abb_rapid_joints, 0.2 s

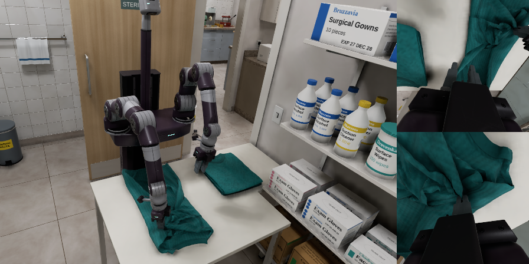R joints -5 62 15 80 16 22 -62, 508 -127 840, 2 10 -99, 79 -61 -5, 2. L joints -7 13 40 96 15 34 -5, 404 113 1011, -4 -14 -99, 0 -99 14, 28. Torso joints 799. Base. Camera 1294 -497 1815, -73 48 -48, 49 86 10
T_ROB_R: MoveAbsJ [-5.0,62.4,14.5,79.8,15.5,22.2,-61.5], vmax, fine, tool0;
T_ROB_R: g_MoveTo 2.2;
T_ROB_L: MoveAbsJ [-7.3,12.8,39.9,95.7,14.9,33.7,-5.4], vmax, fine, tool0;
T_ROB_L: g_MoveTo 28.0;
Set_torso [798.8];
Set_base [0.0,0.0,0.0];

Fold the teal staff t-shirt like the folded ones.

T_ROB_R: MoveAbsJ [-5.0,62.3,14.5,79.8,15.5,22.3,-61.5], vmax, fine, tool0;
T_ROB_R: g_MoveTo 24.2;
Set_base [-0.1,0.0,0.0];
